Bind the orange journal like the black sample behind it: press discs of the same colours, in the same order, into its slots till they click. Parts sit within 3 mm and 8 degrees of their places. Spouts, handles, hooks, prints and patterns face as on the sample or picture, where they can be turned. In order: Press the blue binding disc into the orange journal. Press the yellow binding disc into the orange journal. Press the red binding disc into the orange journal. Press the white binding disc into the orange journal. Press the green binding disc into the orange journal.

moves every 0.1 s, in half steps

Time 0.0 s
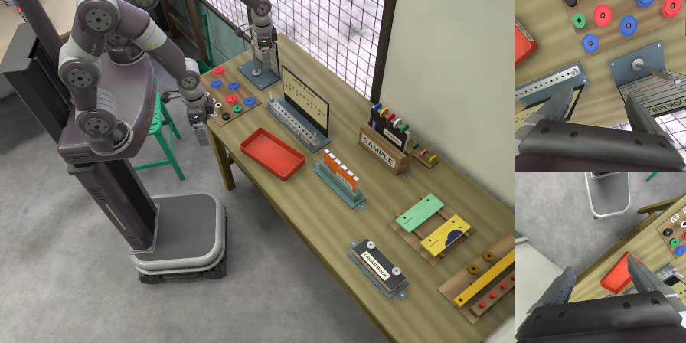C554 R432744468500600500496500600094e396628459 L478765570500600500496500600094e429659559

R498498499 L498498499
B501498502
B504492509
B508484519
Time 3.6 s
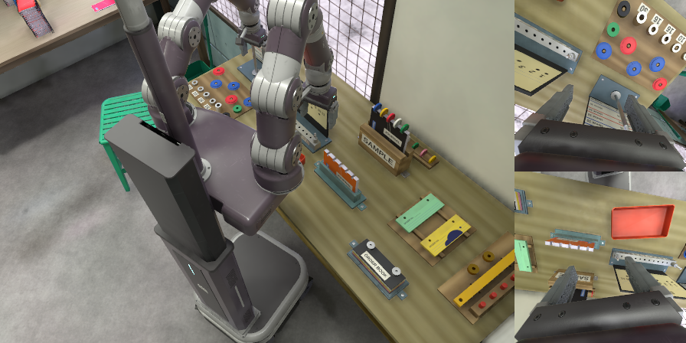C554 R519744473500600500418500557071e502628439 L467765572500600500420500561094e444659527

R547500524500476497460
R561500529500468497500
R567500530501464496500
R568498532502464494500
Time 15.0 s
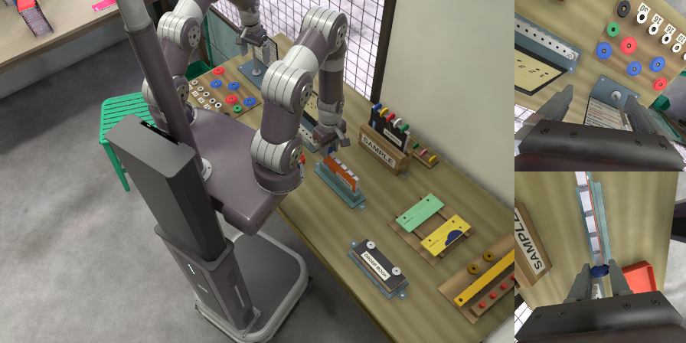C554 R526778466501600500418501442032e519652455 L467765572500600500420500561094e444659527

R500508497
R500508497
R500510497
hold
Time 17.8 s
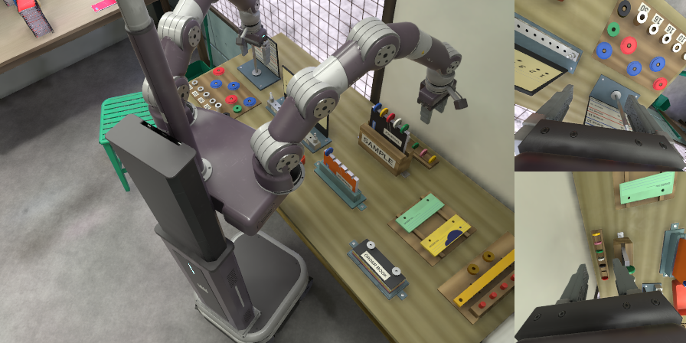C554 R604745470512599509420515441046e543650438 L467765572500600500420500561094e444659527

R579554503
R552574500499500502500
R526584499496500502500
R508590499496500502500
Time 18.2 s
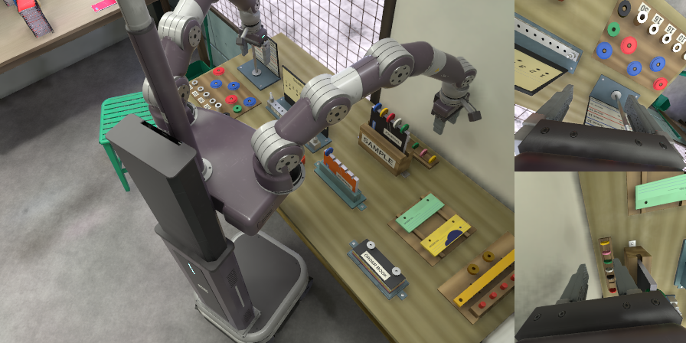C554 R614761471510599507420512441046e554667440 L468765572500600500420500561094e444659527

R500590500496500502500
R498586499
R497586498499500502500
R497584498
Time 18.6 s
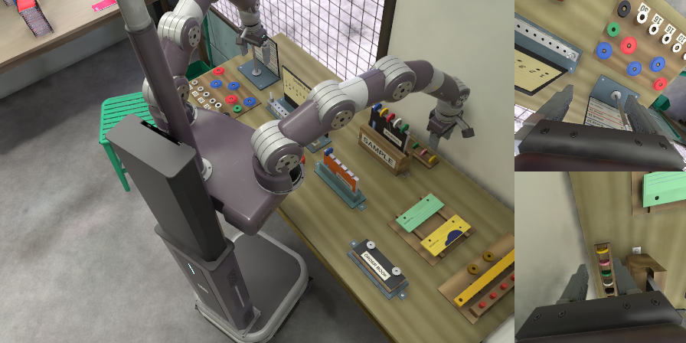C554 R614779471507600505420509441046e558681442 L467765572500600500420500561094e444659527

R498578499
R497562498500502500500
R497540498
R498520499500500500500
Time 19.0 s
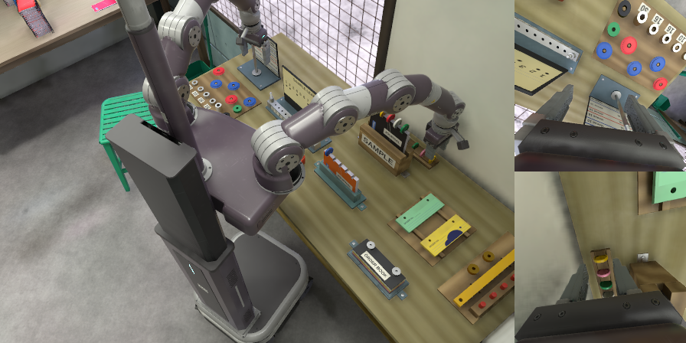C554 R614791471507600505419508441046e560692443 L468765572500600500420500561094e444659527

hold
R497498500
hold
hold
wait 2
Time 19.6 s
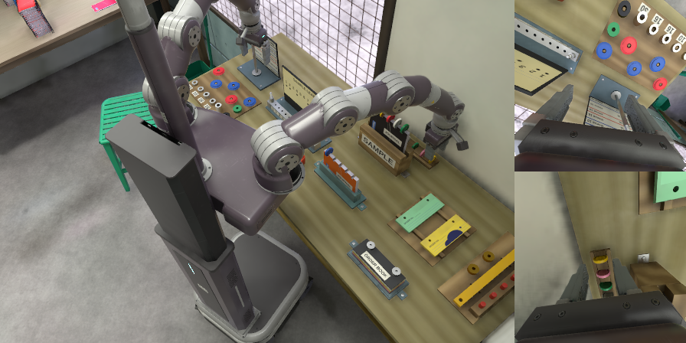C554 R614792471507600505420509441046e560693443 L467765572500600500420500561094e444659527

hold
hold
R499510502
R500526503
R499538502
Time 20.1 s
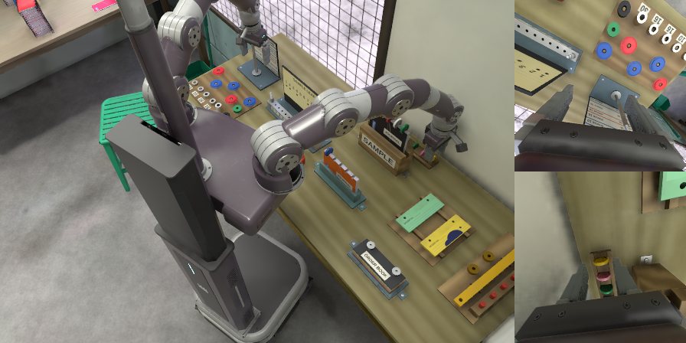C554 R614796471506600505420508441046e560696443 L467765572500600500420500561094e444659527

R499544502
R500538500
R498530499
R498514499
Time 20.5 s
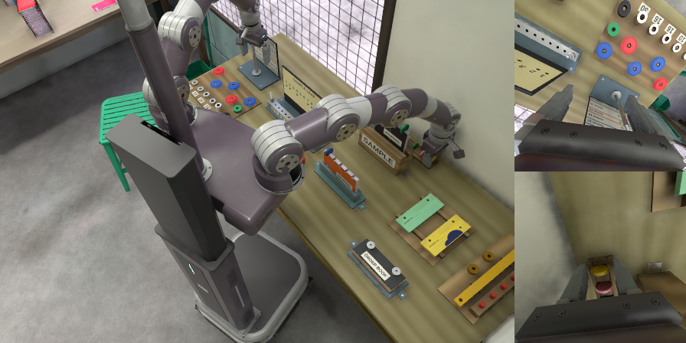C554 R614804471506600505420508441046e560705443 L468765572500600500420500561094e444659527

hold
hold
R497498498500500500460
R498498499500500500460
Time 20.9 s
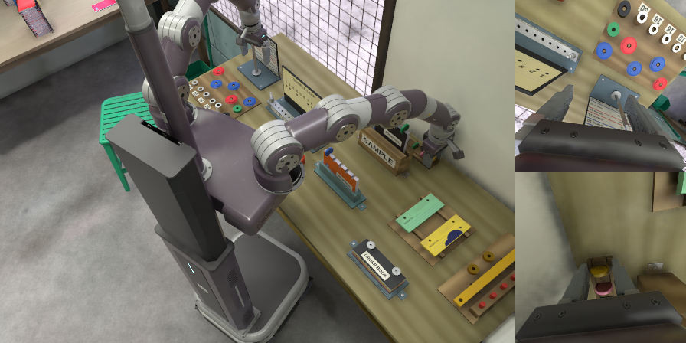C554 R615804471507600505420508441032e560706443 L467765572500600500420500561094e444659527

R498498499500500500460
R497496500501500498490
R496494499501500498490
R497484498500500500490
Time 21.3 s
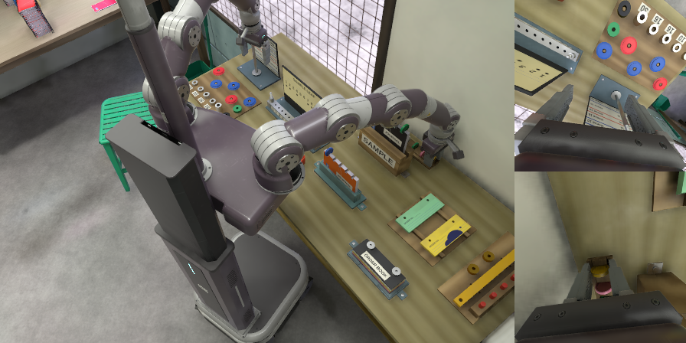C554 R614803472507600506420509441032e560705443 L467765572500600500420500561094e444659527

R498468499
R498448499
R498438499
R498454499
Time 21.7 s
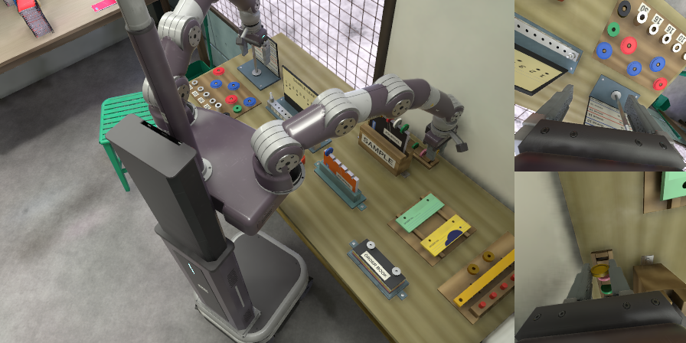C554 R615793472507600506420509441032e560697443 L467765572500600500420500561094e444659527

R496480499
hold
hold
R498482499
